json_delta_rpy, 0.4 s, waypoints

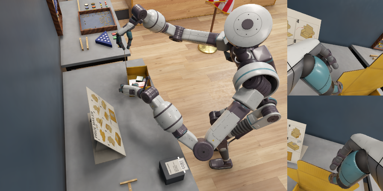R 868 -186 365, -4 26 -97, 99 16 0, 10, tips 22 39 154, 30 68 155, 6 72 154. L 834 49 210, 14 -84 -53, -99 -16 -1, 37, tips 22 -29 153, 30 -87 154, 5 -87 155. Base. Camera 675 1175 1303, 4 -69 -72, -100 -3 -2

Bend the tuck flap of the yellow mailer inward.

{"right": {"grip": 0.00, "thumb": {"thumb_x": -0.9, "thumb_y": 9.6, "thumb_z": 0.0}, "index": {"index_x": 0.0, "index_y": -3.6, "index_z": -0.9}, "middle": {"middle_x": 0.0, "middle_y": -6.6, "middle_z": 0.0}}, "left": {"position": {"x": 0.1, "y": 0.0, "z": 0.0}, "thumb": {"thumb_x": 0.1, "thumb_y": 0.4, "thumb_z": 0.1}, "index": {"index_x": 0.0, "index_y": -0.1, "index_z": -0.6}, "middle": {"middle_x": 0.0, "middle_y": 0.1, "middle_z": 0.0}}, "base": {"forward": -0.1, "left": -0.1, "turn_left": 0.0}}
